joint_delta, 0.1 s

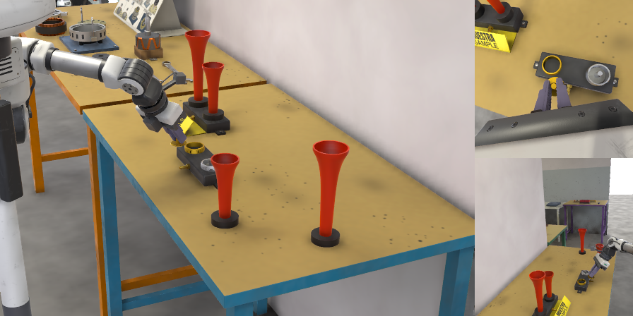R joints -61 95 93 132 122 71 -73, 725 -40 85, 57 -5 -82, -8 -100 0, 12. Torso joints 643. Base. Camera -636 -1184 826, 74 53 -41, 58 -81 1

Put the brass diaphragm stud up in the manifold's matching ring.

R503500500495498499503497 B500500500
